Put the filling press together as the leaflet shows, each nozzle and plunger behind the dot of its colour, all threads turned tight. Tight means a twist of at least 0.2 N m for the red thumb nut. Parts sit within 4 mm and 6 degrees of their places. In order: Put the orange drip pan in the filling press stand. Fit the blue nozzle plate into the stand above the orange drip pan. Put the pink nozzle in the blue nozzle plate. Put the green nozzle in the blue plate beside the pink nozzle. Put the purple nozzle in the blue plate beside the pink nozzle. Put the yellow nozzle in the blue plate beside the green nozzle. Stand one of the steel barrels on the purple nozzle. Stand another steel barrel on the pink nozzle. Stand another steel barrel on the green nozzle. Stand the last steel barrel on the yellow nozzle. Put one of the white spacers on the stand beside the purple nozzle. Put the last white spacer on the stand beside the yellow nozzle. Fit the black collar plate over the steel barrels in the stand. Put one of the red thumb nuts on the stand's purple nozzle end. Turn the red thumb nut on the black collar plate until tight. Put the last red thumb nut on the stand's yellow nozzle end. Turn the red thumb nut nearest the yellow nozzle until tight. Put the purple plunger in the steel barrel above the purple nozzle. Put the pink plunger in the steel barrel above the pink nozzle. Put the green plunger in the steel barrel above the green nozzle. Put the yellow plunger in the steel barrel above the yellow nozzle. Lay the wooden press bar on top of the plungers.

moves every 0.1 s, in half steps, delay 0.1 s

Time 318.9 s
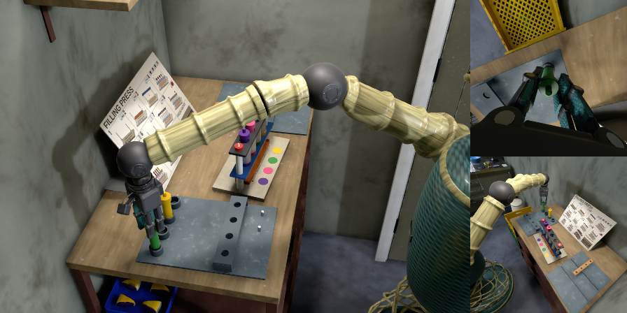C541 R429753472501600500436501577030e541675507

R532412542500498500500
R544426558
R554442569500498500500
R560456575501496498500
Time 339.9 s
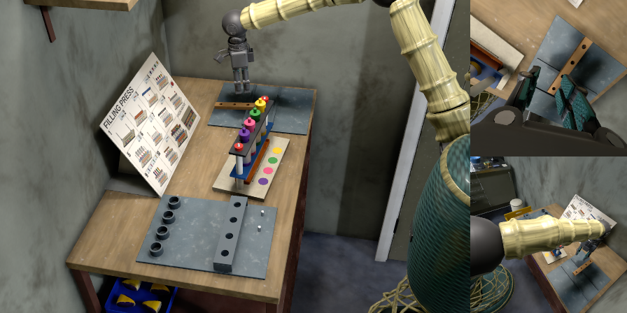C541 R492747622506600498496502600040e594650587

R486554547501524498500
R490542536500518500500
R493526521502512501500
R496514512502506501500
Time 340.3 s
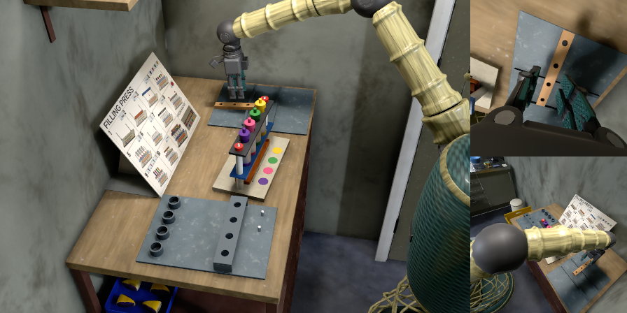C541 R488762634509600497518501598040e585658591

R498504504
hold
hold
hold
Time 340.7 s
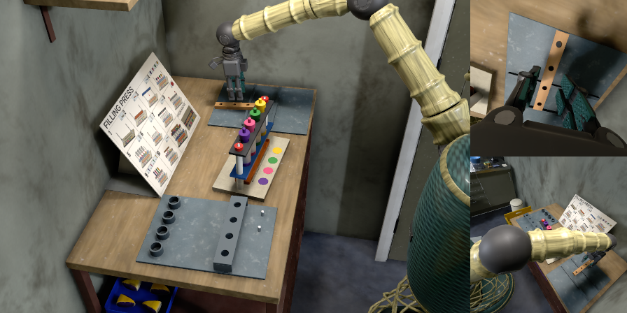C541 R488764636508600498521501598040e583660591

hold
hold
R500500500500502500500
hold
hold
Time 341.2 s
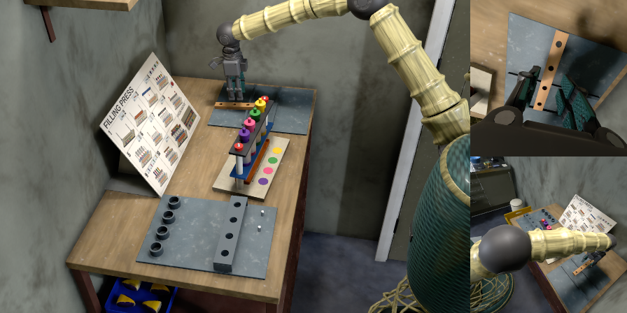C541 R488764636508600498522501598040e583660591

hold
R501518498e498508508
R502538501e494514511
R501546503e491516509
R500540500e491514509
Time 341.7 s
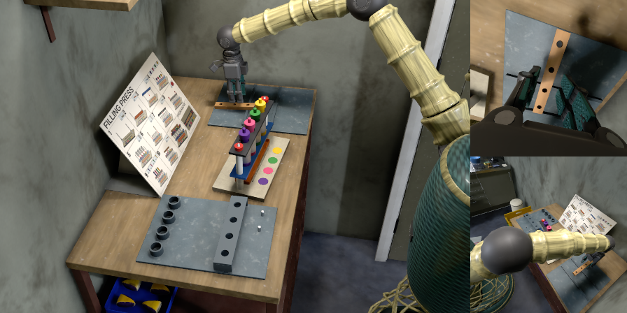C541 R488769636508600498522501598040e583661593

R501530498e493510505
R501522498e495508504
R501514498e498506504
R501508498
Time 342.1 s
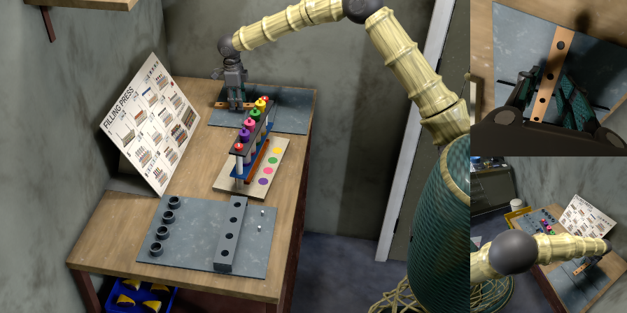C541 R488776636508600498522501598040e581664594

hold
R500500500
R500500500502500501478
hold
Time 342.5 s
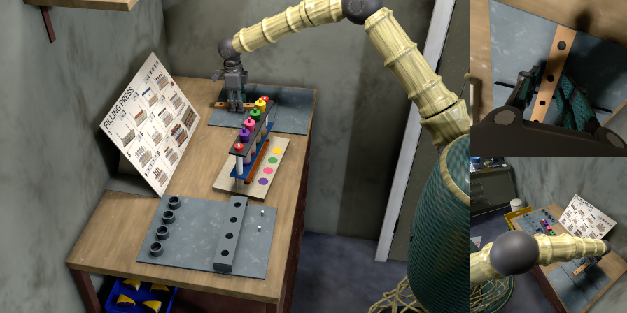C541 R488777636508600498522501598040e581664594

hold
hold
hold
hold
R500480482500492500504
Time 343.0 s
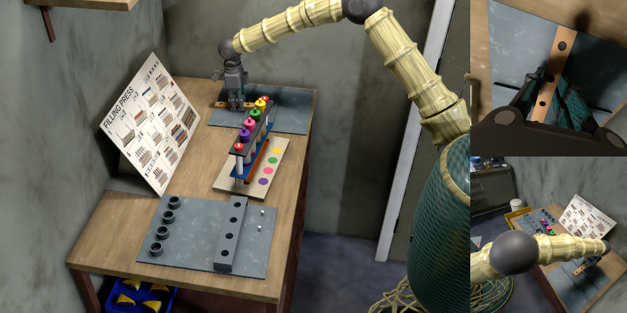C541 R488778637508600498522500598025e581664594

R500462466497482501500
R500442450499474502500
R500434441499466502500
R500428436497464501500
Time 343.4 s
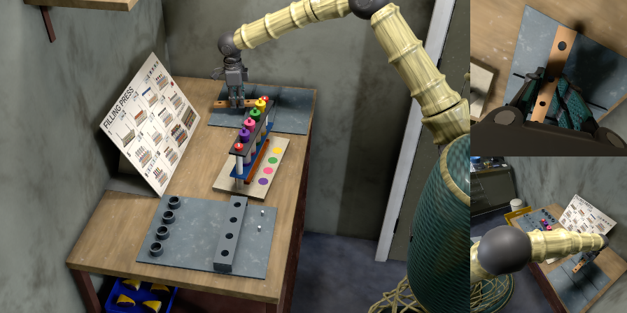C541 R488768628507600499506501600025e584659592

R501428435497464501500
R500428436496464503500
R498428436496464503500e533474493
R498430436496464503500e532476492
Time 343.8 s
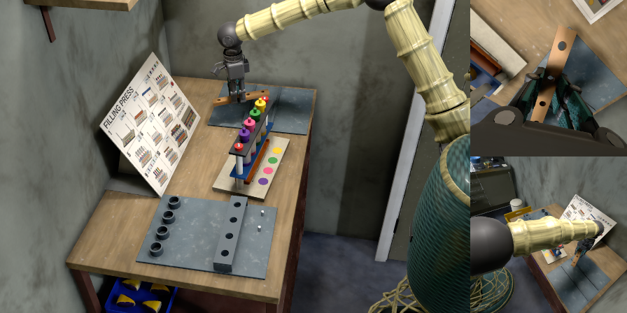C541 R488753614505600499478502598025e592651588

R500436436499464502500e528478490
R499444438499464502500e524480490
R498448436497464501500e520482492
R498456436497464501500e517486493
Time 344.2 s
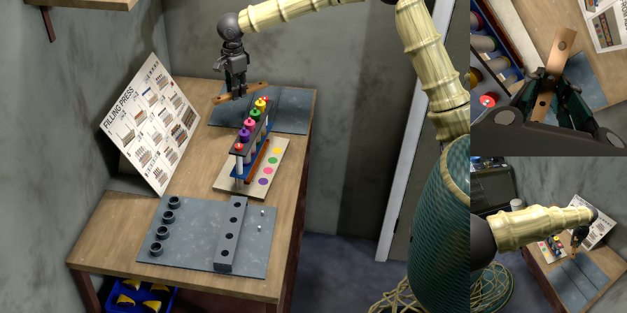C541 R488739600504600499452502587025e598646585

R500464436499464502500
R500470436499464502500
R499472438498464504500
R498472436498464504500
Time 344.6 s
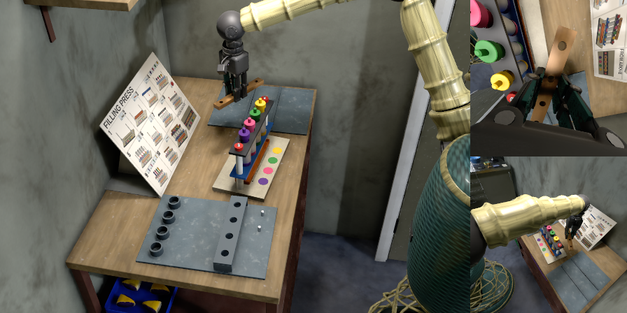C541 R488731586502600500429502570025e601643583

R499472438499464502500
R499474438499464502500
R500478441499466502500
R501480451499474502500
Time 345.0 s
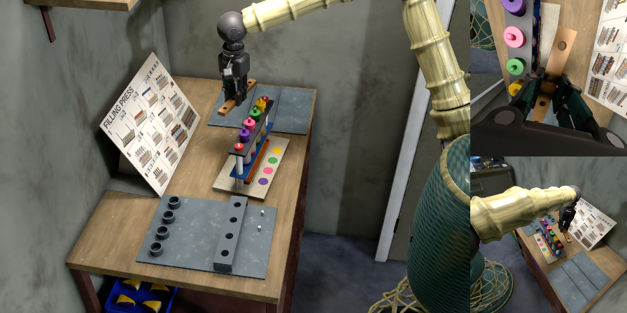C541 R487726573500600500412500548025e603641582

R499482463499480502500
R500488475500486500500
R499494486498492499500
R499498493
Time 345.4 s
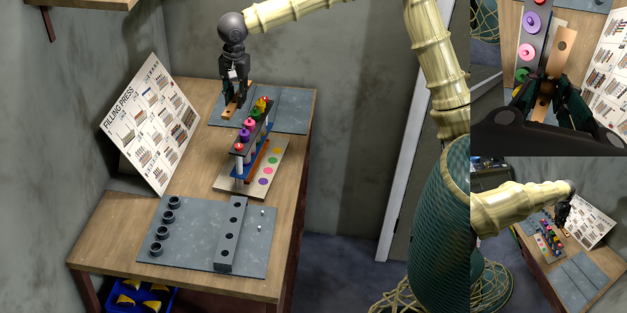C541 R487723566500600500407500536025e604640580

hold
hold
hold
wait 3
R517498484
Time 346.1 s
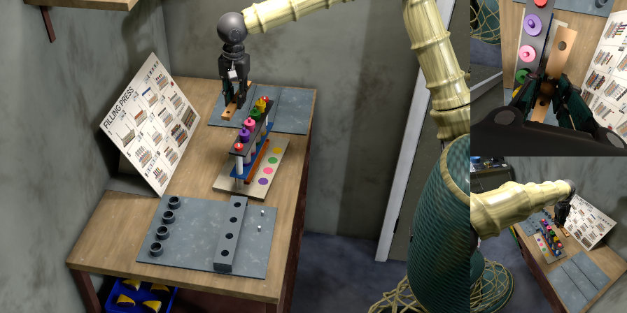C541 R487722565500600499406500535025e604640581

R534498470
R545498463e535486498
R543500462e532488499
R533508472e522490498
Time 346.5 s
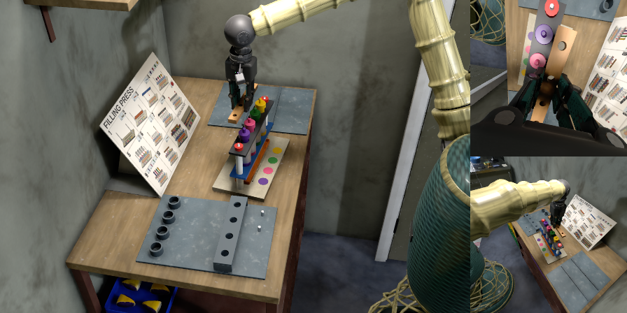C541 R493722560499600499406500535025e609638580

R521516482e510494498
R510520490e502500501
R502520496e496504503
R498514499e495504502
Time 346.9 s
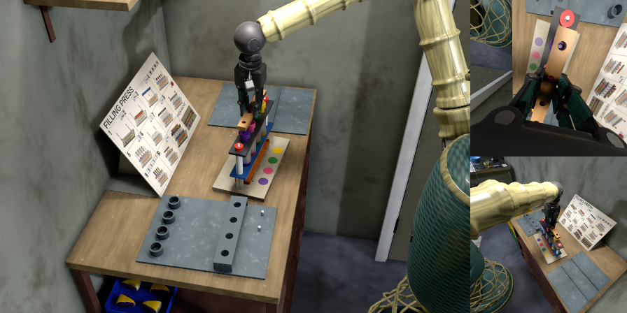C541 R499725555500600499406500535025e612636580

R500508500e497502501
hold
R501500498
hold
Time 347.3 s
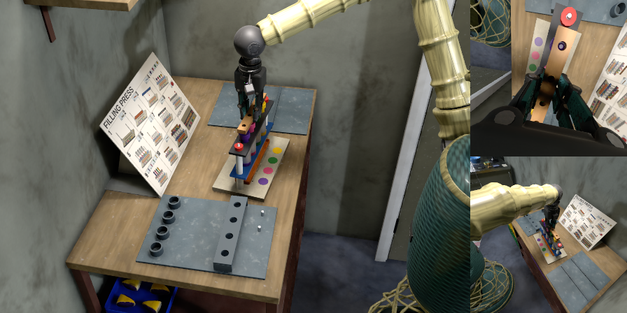C541 R499728555500600499406500535025e611637580

hold
R500506500
R500510500
R500512500
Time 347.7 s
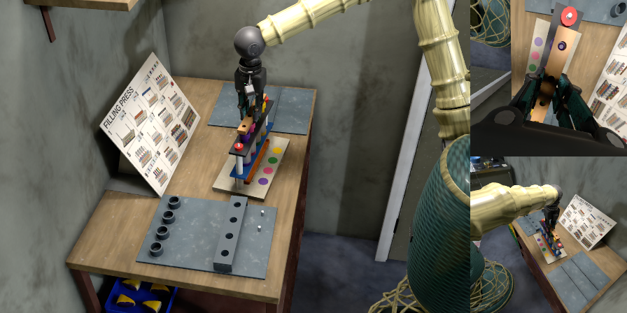C541 R498728555500600499406500535025e611637580

R501510498
R501506498
R500504500
hold
